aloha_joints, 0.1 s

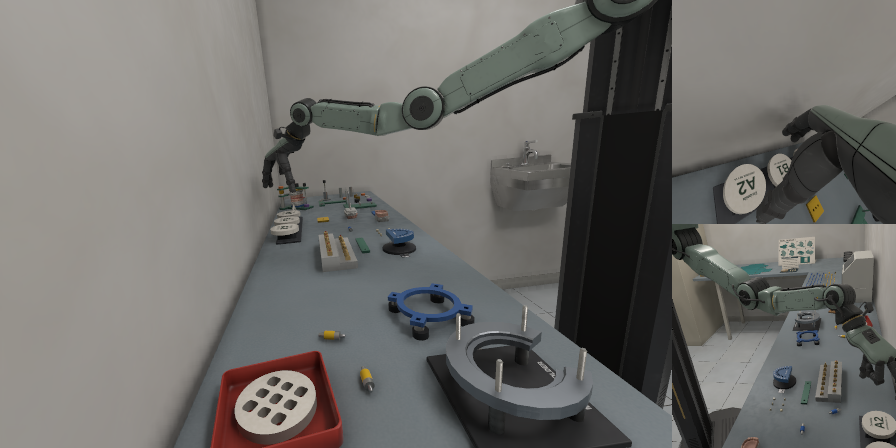R joints 51 60 42 -16 -62 23, 595 -680 190, 3 -9 -100, 32 -94 9, 115, tips 20 -11 148, 31 123 150, 8 123 150, -13 48 80. Torso joints 634. Camera 929 355 317, -44 -86 -25, -88 48 -8
[0.883, 1.040, 0.733, -0.273, -1.086, 0.405, 0.99, 0.020, -0.011, 0.148, 0.031, 0.123, 0.150, 0.008, 0.123, 0.150, -0.013, 0.048, 0.080, 0.634]

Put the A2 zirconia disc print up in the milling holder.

[0.884, 1.042, 0.738, -0.272, -1.094, 0.402, 0.99, 0.020, -0.011, 0.149, 0.031, 0.123, 0.150, 0.008, 0.123, 0.150, -0.013, 0.048, 0.080, 0.628]
